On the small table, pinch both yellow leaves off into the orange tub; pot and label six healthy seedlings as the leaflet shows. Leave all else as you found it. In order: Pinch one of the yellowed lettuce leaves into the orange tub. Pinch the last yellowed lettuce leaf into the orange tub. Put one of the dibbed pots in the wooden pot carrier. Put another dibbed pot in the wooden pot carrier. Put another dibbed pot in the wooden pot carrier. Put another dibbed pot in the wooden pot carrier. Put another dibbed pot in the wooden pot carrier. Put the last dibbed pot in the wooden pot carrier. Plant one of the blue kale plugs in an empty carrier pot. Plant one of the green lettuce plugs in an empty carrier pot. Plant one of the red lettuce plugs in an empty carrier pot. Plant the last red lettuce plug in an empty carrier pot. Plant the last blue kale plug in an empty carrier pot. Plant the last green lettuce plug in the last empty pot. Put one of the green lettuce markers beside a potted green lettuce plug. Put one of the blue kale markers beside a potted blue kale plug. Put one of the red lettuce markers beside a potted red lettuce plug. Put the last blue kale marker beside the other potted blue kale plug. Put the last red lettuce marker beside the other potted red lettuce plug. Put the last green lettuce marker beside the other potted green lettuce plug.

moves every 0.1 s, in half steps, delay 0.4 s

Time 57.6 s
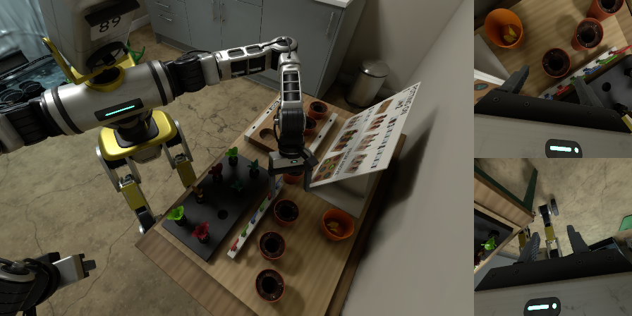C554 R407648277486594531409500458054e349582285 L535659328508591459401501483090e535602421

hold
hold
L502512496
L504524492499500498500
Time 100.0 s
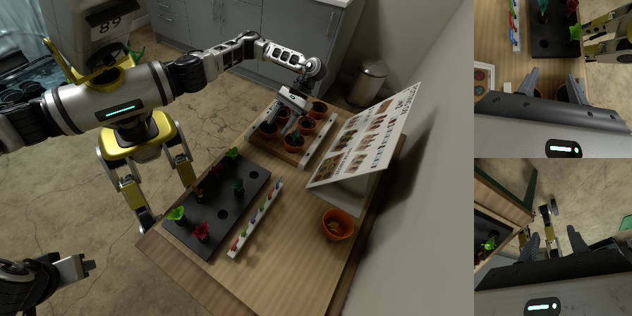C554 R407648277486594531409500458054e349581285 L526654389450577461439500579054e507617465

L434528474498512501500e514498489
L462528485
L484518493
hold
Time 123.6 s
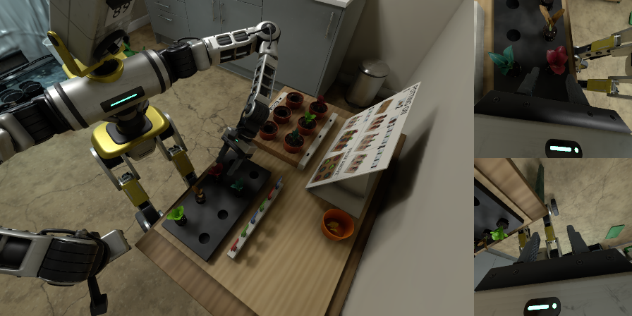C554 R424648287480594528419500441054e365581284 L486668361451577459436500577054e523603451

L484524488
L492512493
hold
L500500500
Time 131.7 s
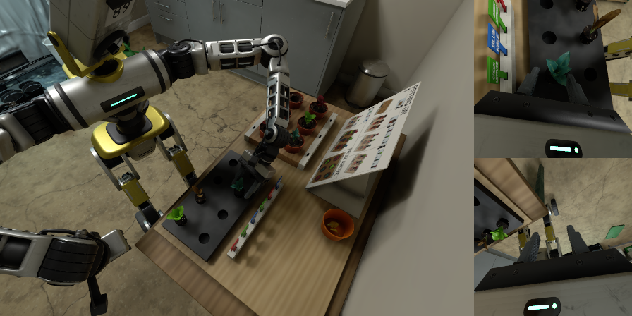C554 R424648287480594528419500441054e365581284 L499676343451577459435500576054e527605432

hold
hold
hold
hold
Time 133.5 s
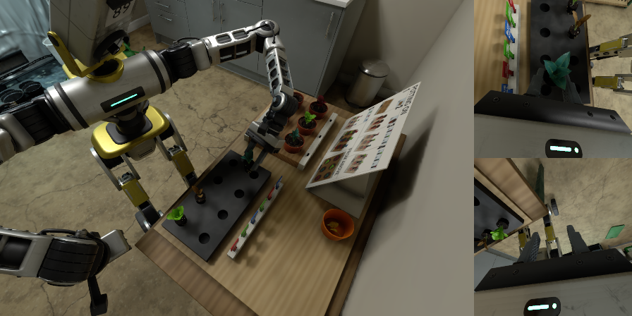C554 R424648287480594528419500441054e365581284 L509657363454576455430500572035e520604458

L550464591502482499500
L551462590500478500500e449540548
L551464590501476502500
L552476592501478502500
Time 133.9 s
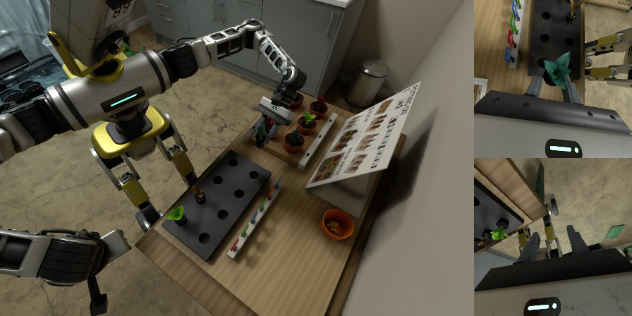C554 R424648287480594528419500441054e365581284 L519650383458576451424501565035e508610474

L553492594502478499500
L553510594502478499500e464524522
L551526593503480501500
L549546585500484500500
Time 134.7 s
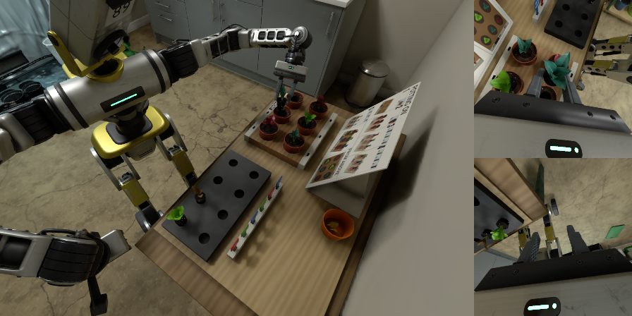C554 R424648287480594528419500441054e365581284 L540648423476576440407500538035e491622487

L502508499
hold
L500500500
hold
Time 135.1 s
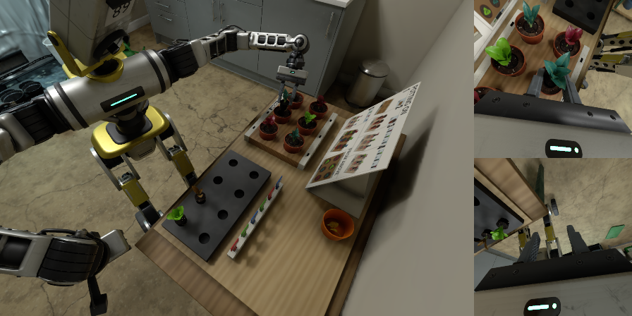C554 R424648287480594528419500441054e365581284 L544658430478577440406500535035e489623488

hold
L498510501
L498520501500498500500
L498530501
L498536501
L500534500
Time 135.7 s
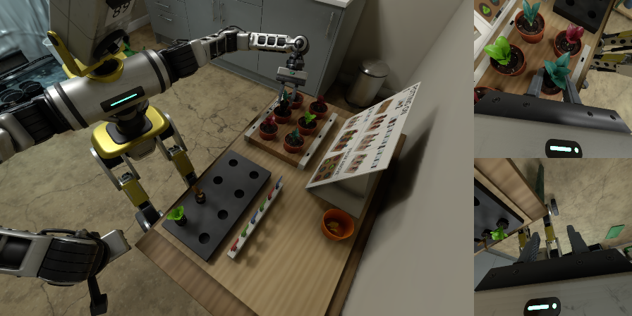C554 R424648287480594528419500441054e365581284 L544658430478577440406500535035e488623488

L500526500
L500514500
L500506500500500500510
L500502500501500502504
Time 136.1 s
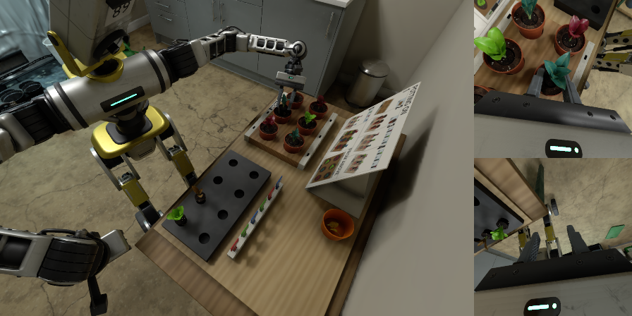C554 R424648287480594528419500441054e365581284 L543665430478577440406500534035e488624488

hold
L500498500500500500500
hold
L500500500
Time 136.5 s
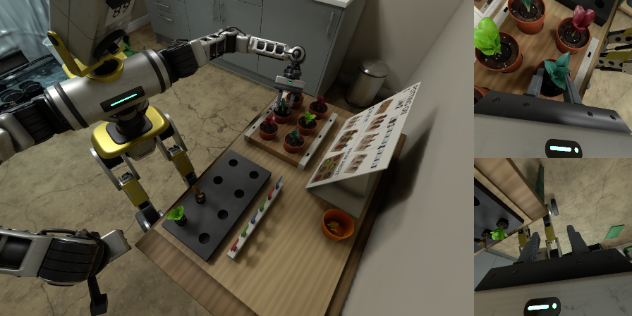C554 R424648287480594528419500441054e365581284 L543668430478577440406500534042e488624488

hold
hold
hold
L505484513
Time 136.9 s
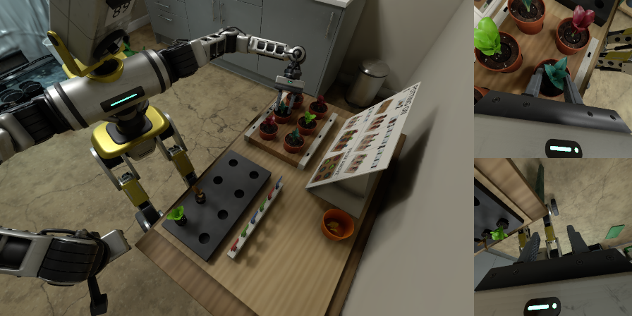C554 R424648287480594528419500441054e365581284 L543668430478577440406500534039e488624488

L510466527e502502499
L514452538
L515442540
L505436513500508500500
L490438478500516500515
L476440443500522500500
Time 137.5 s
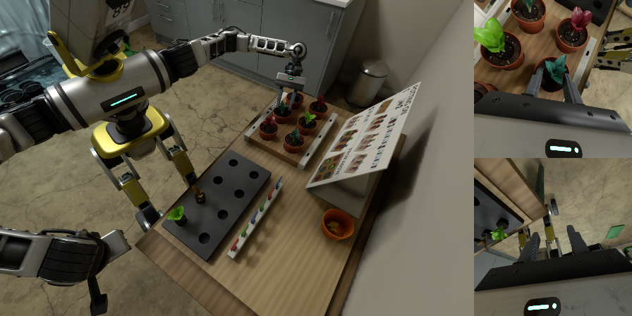C554 R424648287480594528419500441054e365581284 L545663434478577440406500534039e488624488

L465444419500528500500e534488479
L459450408500530500500e540486474
L458458407500530500500e545480469
L455468404498530501500
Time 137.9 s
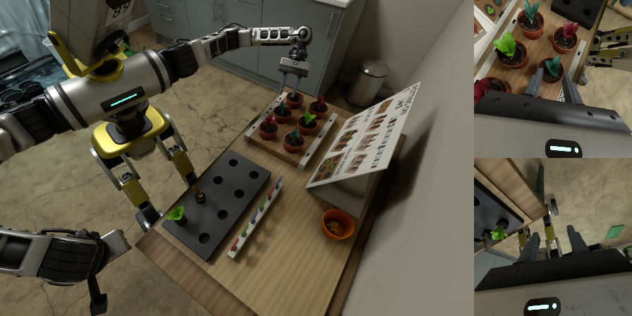C554 R424648287480594528419500441054e365581284 L545649434474577441409500541054e492620487

L453476401498532501500
L451488401501532502500
L451500401500530500500
L452512403498528501500
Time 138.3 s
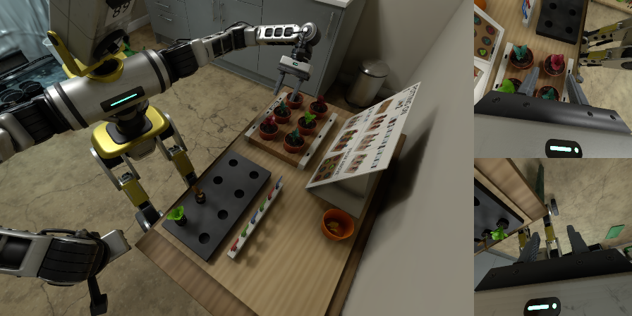C554 R424648287480594528419500441054e365581284 L536639414462577449420500561054e502615480

L453522405498528501500
L455532404498528501500
L454538407497526499500
L456542410499526498500e536474412
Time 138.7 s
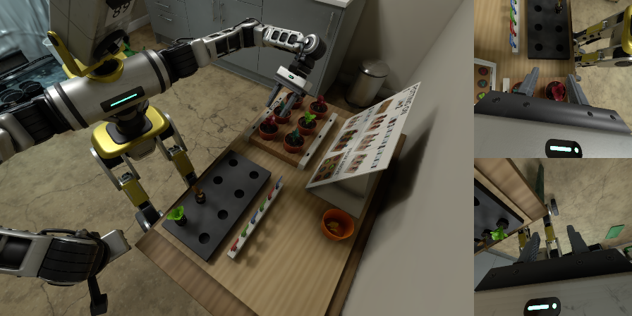C554 R424648287480594528419500441054e365581284 L526637392450577460437500578054e512607469

L456546410500526500500e532474400
L457548409500524500500
L456548410497524499500
L454546411497526499500
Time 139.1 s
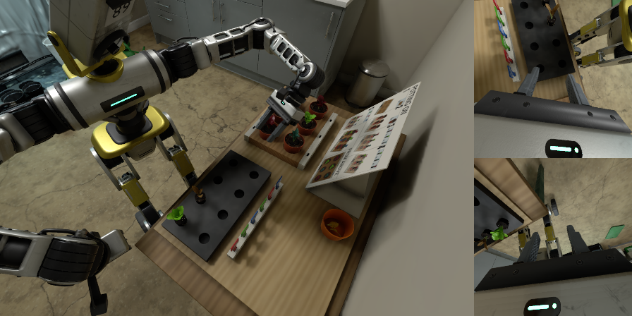C554 R424648287480594528419500441054e365581284 L516644371443577471455500589054e522601451

L452544412498526501500
L446538413500528500500
L439532417499530498500e480510379
L428522423497532499500
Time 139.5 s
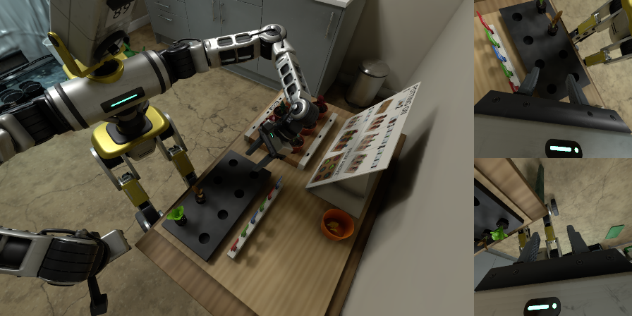C554 R424648287480594527419500441054e365582284 L506654352438577483473500596054e527599427

L421514429497534499500
L415504437499536498500
L410498444500536500500
L404500457500534500500
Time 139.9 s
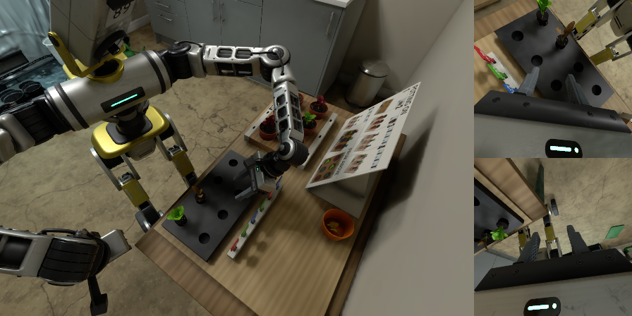C554 R424648287480594528419500441054e365581284 L494662333436577498496500600054e523602401

L406508469500528500500e444504430
L429520486500518500500
L454526500497508499500
L480520504
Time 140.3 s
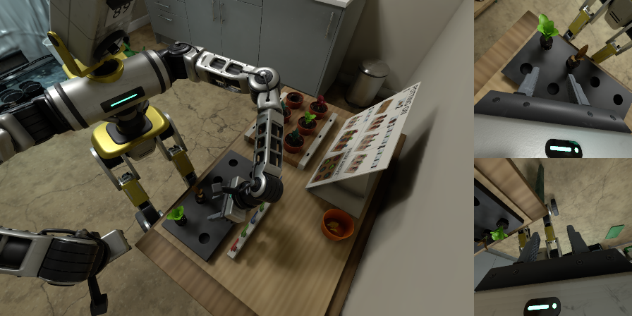C554 R424648287480594528419500441054e365581284 L475663319437576515523500597054e512605379

hold
L500500500
hold
hold
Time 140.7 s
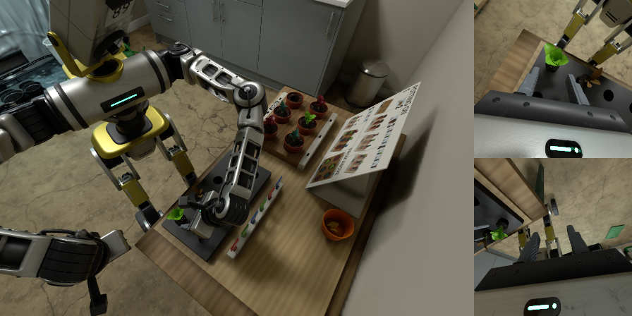C554 R424648287480594528419500441054e365581284 L461667317440577522535500594054e507607373

L493510504
L483522507503500501500
L478530510
L473534510
L476532511
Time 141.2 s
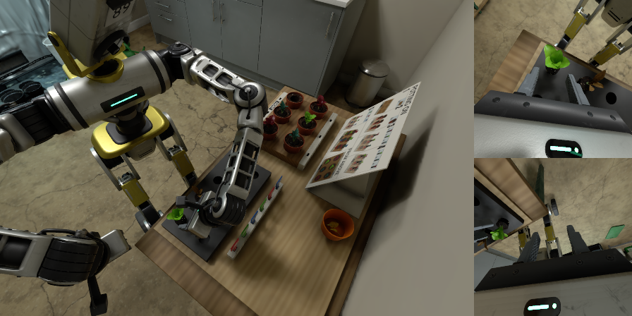C554 R424648287480594528419500441054e365581284 L460668317440577521534501594054e507607373

L481524508
L489514504
hold
hold
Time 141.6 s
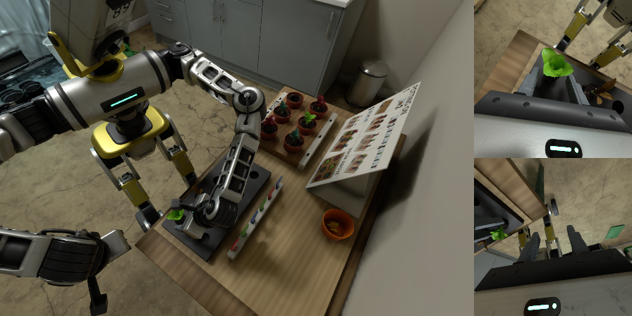C554 R424648287480594528419500441054e365581284 L455675319440576523534499594054e506611373

L502498499500500500478
hold
L500500500
hold
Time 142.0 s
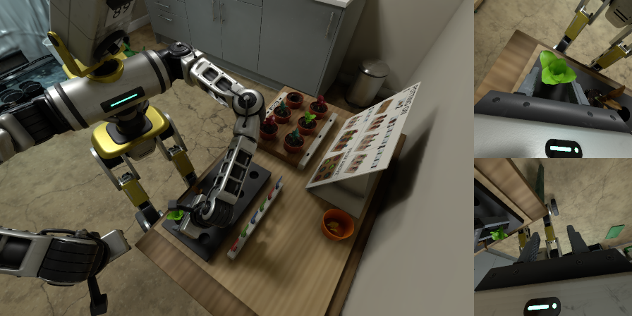C554 R424648287480594528419500441054e365581284 L453677320439576522534499594054e506611373

hold
L500500500
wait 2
L500488500
L500474500
L500458500
L505446502
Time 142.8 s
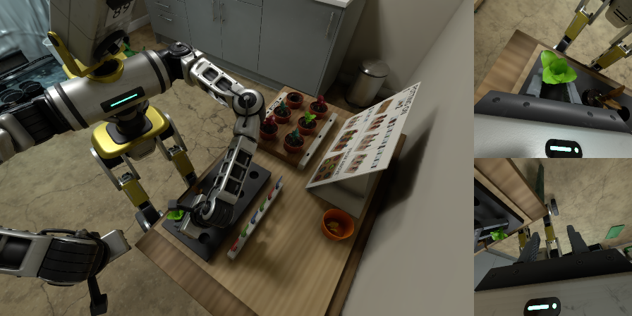C554 R424648287480594528419500441054e365581284 L453677320439576522534499594035e506611373

L530440504500494500500e520458523
L555440509500486500500
L578442514501482502500
L591448517501478502500
